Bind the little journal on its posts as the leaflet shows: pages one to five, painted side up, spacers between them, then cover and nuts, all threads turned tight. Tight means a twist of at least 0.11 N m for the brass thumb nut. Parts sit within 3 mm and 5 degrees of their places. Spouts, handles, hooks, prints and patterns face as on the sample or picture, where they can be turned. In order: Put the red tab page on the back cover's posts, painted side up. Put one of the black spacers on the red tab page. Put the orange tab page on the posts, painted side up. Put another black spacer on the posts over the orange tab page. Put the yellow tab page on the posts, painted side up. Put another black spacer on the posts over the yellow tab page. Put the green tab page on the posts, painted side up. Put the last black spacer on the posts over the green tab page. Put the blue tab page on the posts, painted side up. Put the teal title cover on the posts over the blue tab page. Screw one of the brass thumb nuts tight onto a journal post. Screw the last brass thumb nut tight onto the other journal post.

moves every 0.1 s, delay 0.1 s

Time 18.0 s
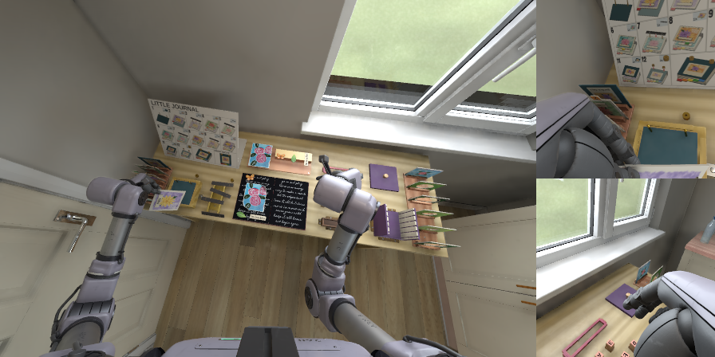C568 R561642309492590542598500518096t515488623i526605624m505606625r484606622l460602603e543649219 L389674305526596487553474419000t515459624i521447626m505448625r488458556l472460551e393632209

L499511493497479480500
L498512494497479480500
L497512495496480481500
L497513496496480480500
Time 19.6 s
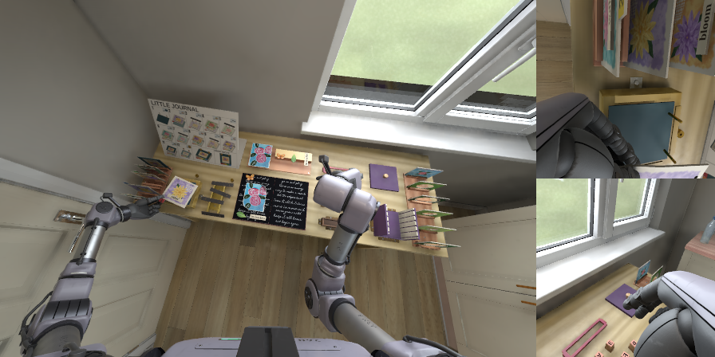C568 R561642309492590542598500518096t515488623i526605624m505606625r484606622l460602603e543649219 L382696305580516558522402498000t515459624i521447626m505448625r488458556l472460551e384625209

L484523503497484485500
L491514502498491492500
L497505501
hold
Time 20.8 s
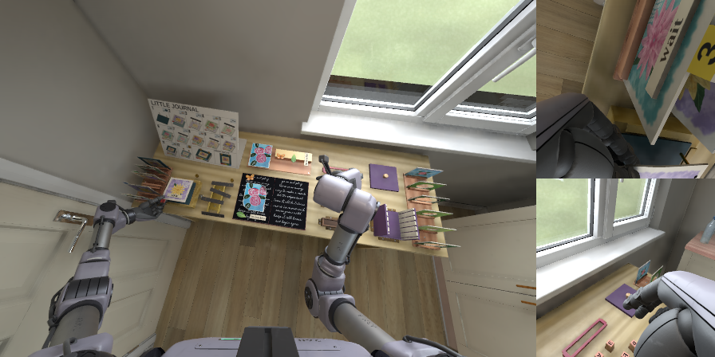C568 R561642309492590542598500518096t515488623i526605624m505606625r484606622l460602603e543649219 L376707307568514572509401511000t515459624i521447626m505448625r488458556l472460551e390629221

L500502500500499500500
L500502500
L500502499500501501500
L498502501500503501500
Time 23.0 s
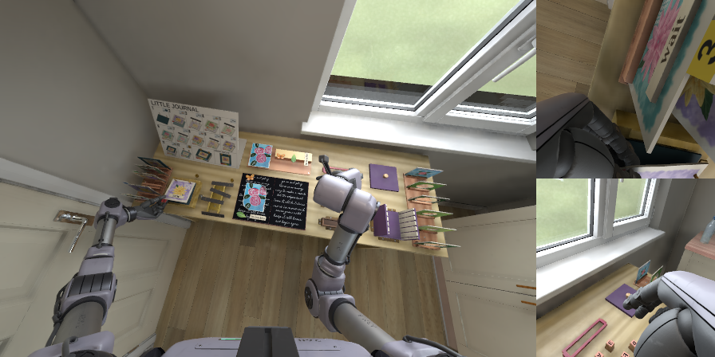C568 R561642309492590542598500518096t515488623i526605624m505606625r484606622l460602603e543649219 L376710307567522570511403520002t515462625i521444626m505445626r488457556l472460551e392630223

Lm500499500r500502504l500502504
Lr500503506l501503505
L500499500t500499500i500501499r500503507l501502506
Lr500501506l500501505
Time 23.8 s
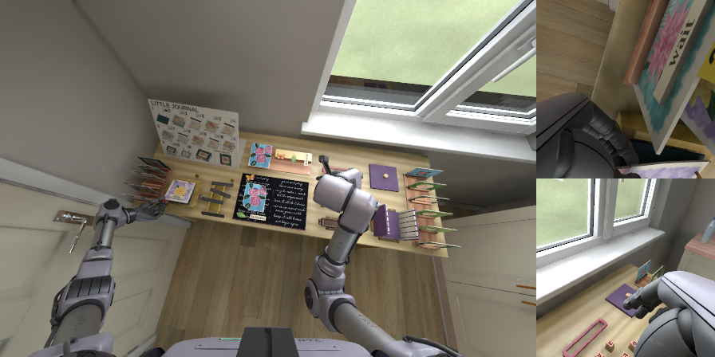C568 R561642309492590542598500518096t515488623i526605624m505606625r484606622l460602603e543649219 L376710305567522570511403521006t515463624i521442625m505442625r489460565l473462559e391630220

L498509491
L499510492
L499511494
L499512494
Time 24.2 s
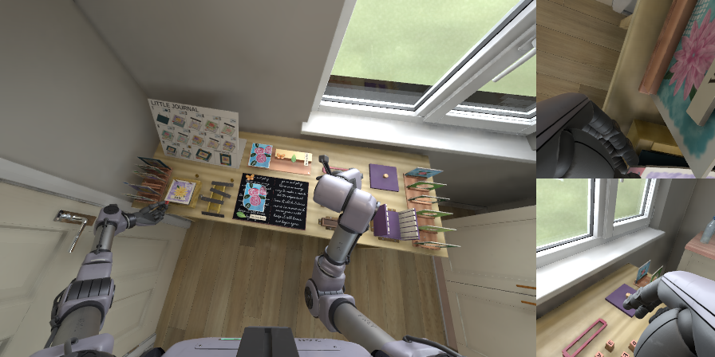C568 R561642309492590542598500518096t515488623i526605624m505606625r484606622l460602603e543649219 L375713300567522570511403520006t515463624i521442625m505442625r489460566l473462559e391630220

L499508491
L498502487499501500500
L496498480
L497493479500501501500t500503500i500498500m500497500
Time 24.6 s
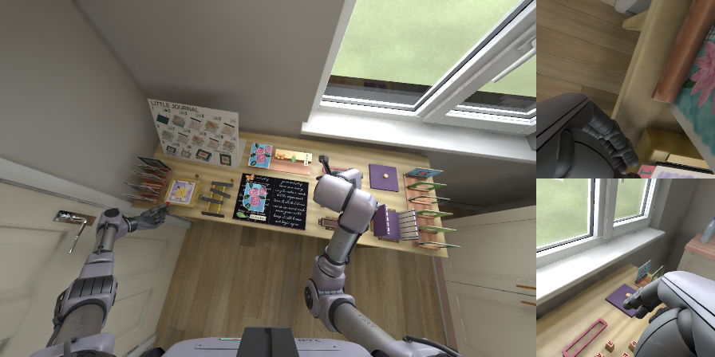C568 R561642309492590542598500518096t515488623i526605624m505606625r484606622l460602603e543649219 L374717296568522570511403521006t515463624i521442625m505443625r489460566l473462559e392630220

L503485483503507506500t500506500i501494500m500494500
L511477490507515511500t500509500i501491500m500491500
L517474496508520514500
L520474500509521515500
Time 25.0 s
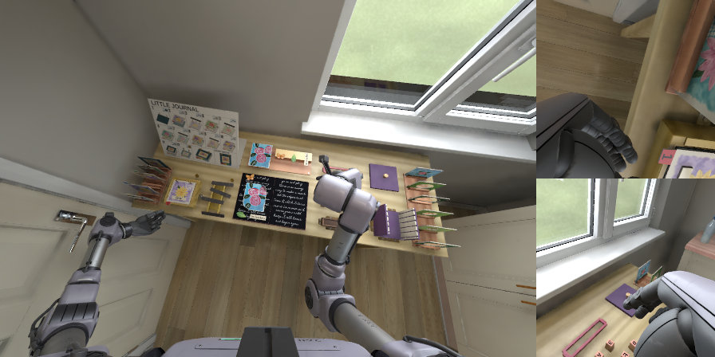C568 R561642309492590542598500518096t515488623i526605624m505606625r484606622l460602603e543649219 L376711289573526563522403515016t515469624i522437625m505437625r489460566l473462559e386626205

L521475503509522515500
L521478504509521515500
L521481505509521516500
L522484506509521516500
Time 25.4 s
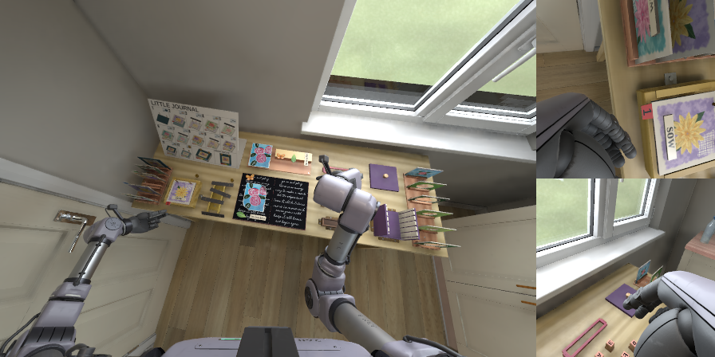C568 R561642310492590542598500518096t515488623i526605624m505606625r484606622l460602603e543649219 L385701289582538542545411492024t515473624i522433625m505433625r489460566l473462559e381621197

L522486509509521515500
L523488510509522515500
L524490512509522515500
L524493513509521515500
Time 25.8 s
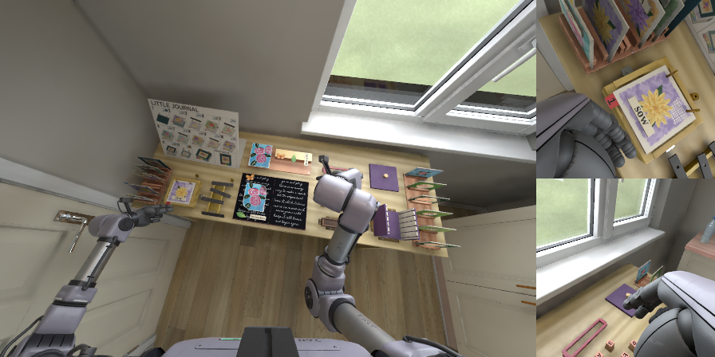C568 R561642309492590542598500518096t515488623i526605624m505606625r484606622l460602603e543649219 L396694292581556518558429461025t515473624i522433625m505433625r489460566l473462559e384624195

L525496515509521516500
L525498516508521516500
L525501517508521515500
L525503518509521515500
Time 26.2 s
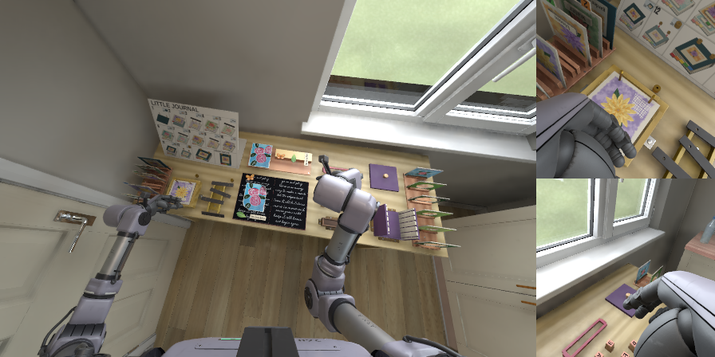C568 R561642309492590542598500518096t515488623i526605624m505606625r484606622l460602603e543649219 L405693297570571504557447437025t515473624i522433625m505433625r489460566l473462559e393632197

L526506520509520515500
L527509521509520515500
L528512523508521516500
L528513524509522516500
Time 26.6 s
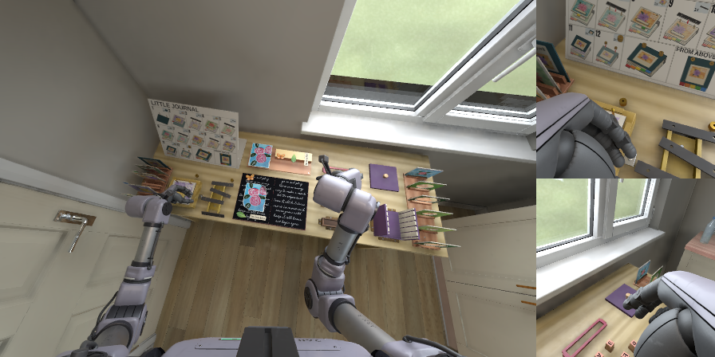C568 R561642309492590542598500518096t515488623i526605624m505606625r484606622l460602603e543649219 L415696305552585495543469416025t515473624i522433625m505433625r489460566l473462559e411644205

L528516525509521516500
L527519526509521516500
L529521528509521516500
L528523529509521516500
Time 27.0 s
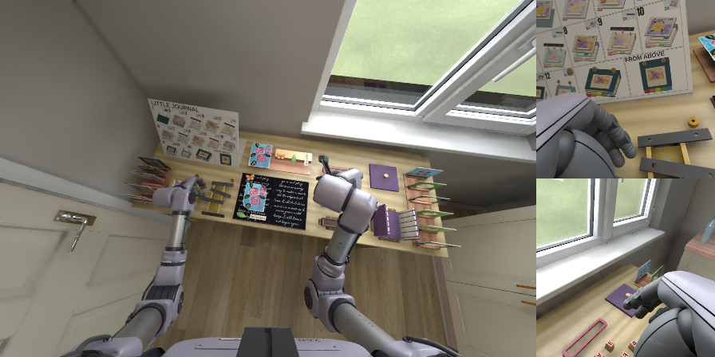C568 R561642309492590542598500518096t515488623i526605624m505606625r484606622l460602603e543649219 L427704317527596494518488402025t515473624i522433625m505433625r489460566l473462559e431650216

L528526529509521516500
L527525529508520515500
L518516518505513510500
hold
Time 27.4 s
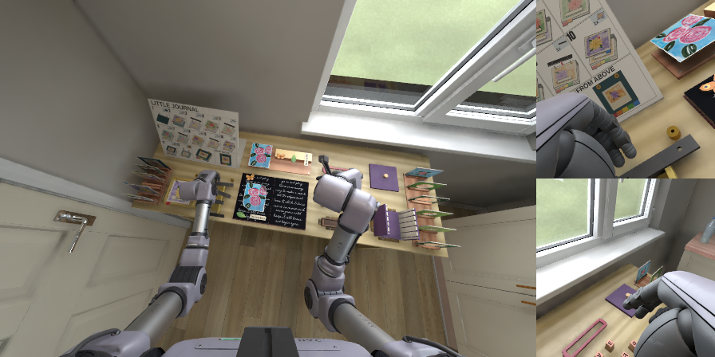C568 R561642309492590542598500518096t515488623i526605624m505606625r484606622l460602603e543649219 L438715330503600501488501401025t515473624i522433625m505433625r489460566l473462559e445649228

L498501499
hold
L500501501
L499510500
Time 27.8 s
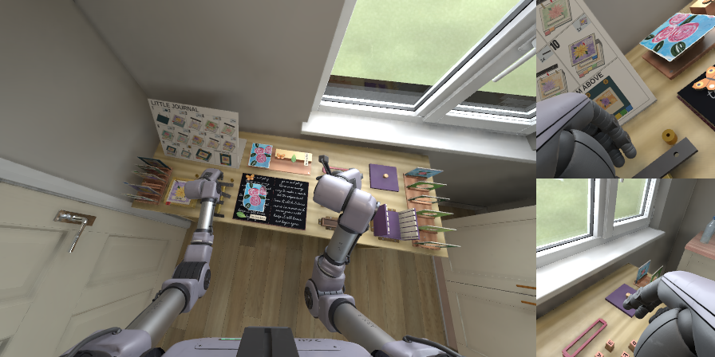C568 R561642310492590542598500518096t515488623i526605624m505606625r484606622l460602603e543649219 L439716331500600502484502401025t515473624i522433625m505433625r489460566l473462559e447649229

L499519500501499500500
L500518500
L500512500
hold
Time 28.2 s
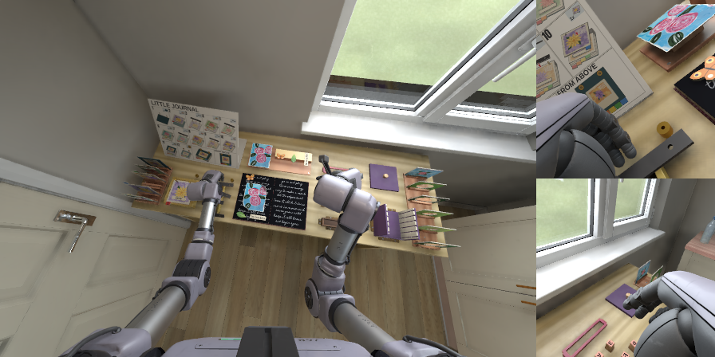C568 R561642309492590542598500518096t515488623i526605624m505606625r484606622l460602603e543649219 L439722331500600503485503401025t515473624i522433625m505433625r489460566l473462559e447648231

L500501500
hold
Lt500497500i500502500m500503500
Lt500496500i500504500m500505500
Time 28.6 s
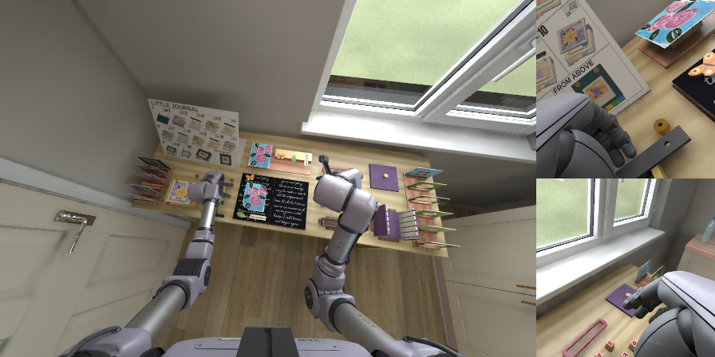C568 R561642309492590542598500518096t515488623i526605624m505606625r484606622l460602603e543649219 L439723331500600503485503401025t515473624i522433625m505433625r489460566l473462559e447648232

Lm500505500
Lt500497500i500504500m500505500
Lt500497500i500504500m500505500
Lt500502500i500504500m500501500
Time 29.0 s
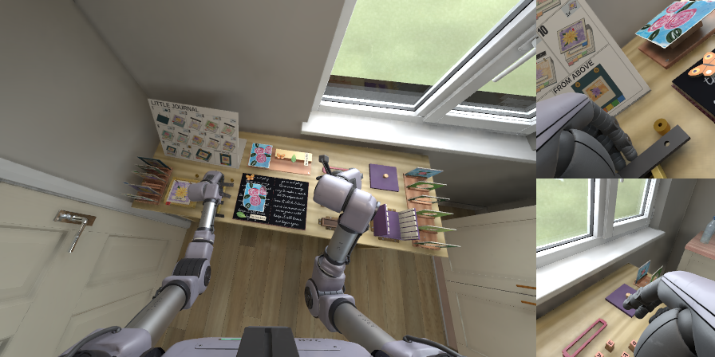C568 R561642309492590542598500518096t515488623i526605624m505606625r484606622l460602603e543649219 L439723331500600503485503401017t515470624i522437625m505438625r489460566l473462559e447648232

Lt500497499i500500499m500501499
Lt501492498i500501499m500503498r500500498l500500498
Lt501488497i500502499m500504498r500500497
Lt501490497l500500497
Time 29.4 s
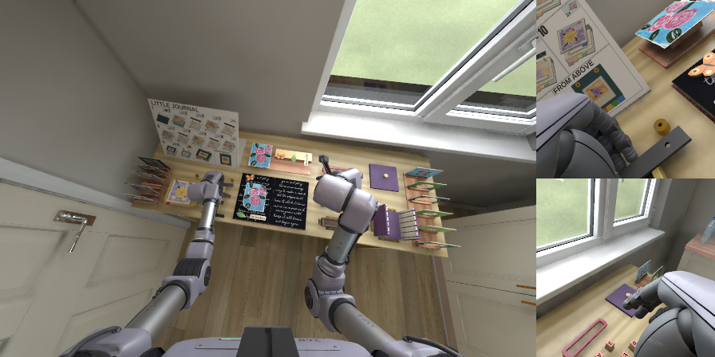C568 R561642309492590542598500518096t515488623i526605624m505606625r484606622l460602603e543649219 L439723331500600503485503401016t515470624i522438625m505439625r489460566l473462559e447648232

L499489500i500505499m500505498r500500497
L499469500t500492498r500500497l500500498
L491460501l500500498
L477464501r500500497l500500498
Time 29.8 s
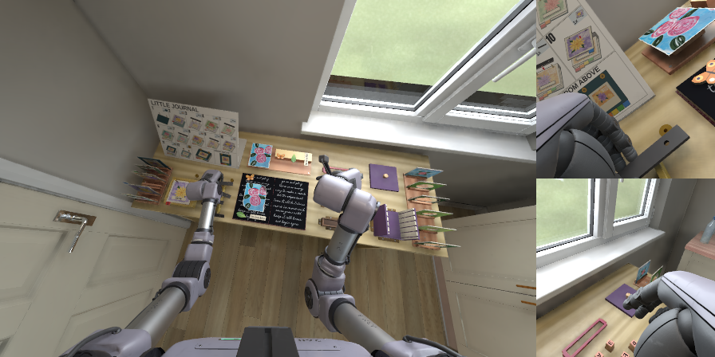C568 R561642309492590542598500518096t515488623i526605624m505606625r484606622l460602603e543649219 L439717331500600504485504401015t515468624i522438625m505439625r489460562l473462556e447649229

L463475501499501500500
L455486501t501491498r500499497l500499498
L451493502500502500500
L451496502
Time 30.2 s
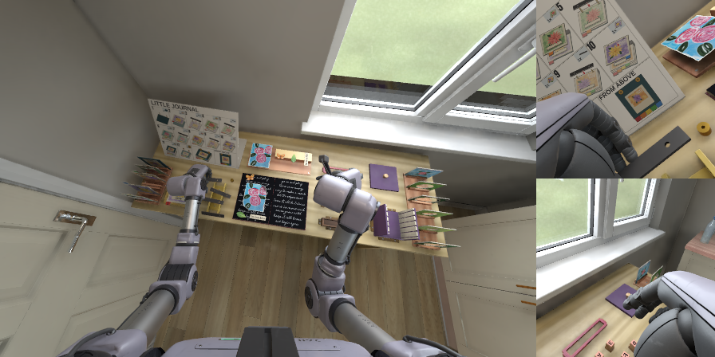C568 R561642309492590542598500518096t515488623i526605624m505606625r484606622l460602603e543649219 L425706332500600503484503401015t515469624i522438625m505439625r488459559l473462554e435648228

L450496502r500499498l500499498
L450497502500501500500
L453498501
L460500501
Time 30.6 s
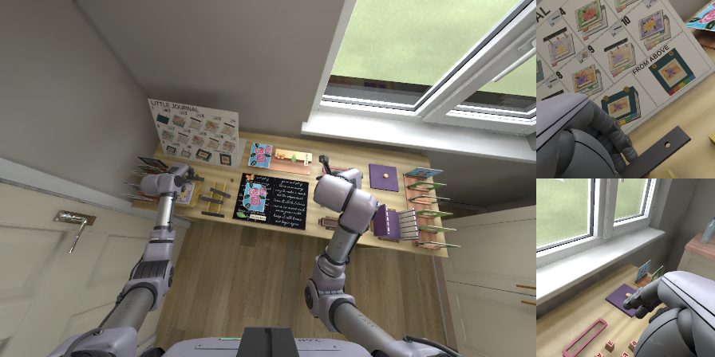C568 R561642309492590542598500518096t515488623i526605624m505606625r484606622l460602603e543649219 L403704332500600503482503402015t515469624i522438625m505439625r488458556l472461552e419643231

L473501501
L488501500
L498501500500500500500
hold
